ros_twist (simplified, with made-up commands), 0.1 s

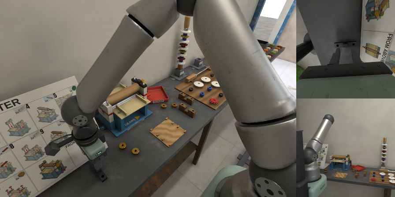R 439 191 67, 0 0 -100, 100 0 0, 33. Base. Camera 111 284 569, 55 -56 -62, -70 -72 2

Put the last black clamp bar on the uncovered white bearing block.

twist: {linear: {x: 0.000, y: -0.001, z: -0.049}, angular: {x: 0.00, y: 0.00, z: 0.00}}
gripper: {position: 0.033}
cmd_vel: {linear: {x: 0.000, y: 0.000}, angular: {z: 0.00}}
